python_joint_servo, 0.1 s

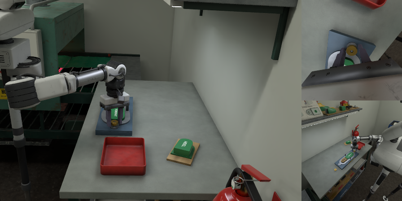R joints 77 104 -80 124 107 -91 -74, 614 -85 48, -1 0 -100, -85 -53 1, 40. Torso joints 527. Base. Camera 685 -1203 607, 6 92 -38, 100 -4 5
arm.servo_j([1.346, 1.815, -1.397, 2.169, 1.875, -1.582, -1.288])
arm.gripper.move(0.040)
torso.move(0.527)
base.move(0.000, 0.000, 0.000)

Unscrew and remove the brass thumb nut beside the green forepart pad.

arm.servo_j([1.358, 1.875, -1.423, 2.166, 1.913, -1.525, -0.805])
torso.move(0.526)
